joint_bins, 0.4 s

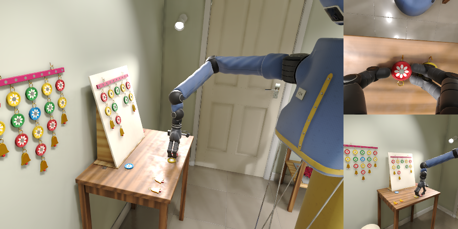R joints 80 63 -106 111 -64 -11 64, 627 -400 4, 2 7 -100, 31 95 8, 44, tips 0 -34 158, 15 32 160, -15 32 160. Torso joints 760. Base. Camera 771 806 720, -9 -93 -35, -100 7 6

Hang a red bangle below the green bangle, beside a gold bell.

128 128 128 128 128 128 128 43 128 132 127 128 126 127 128 126 127 128 128 128 128
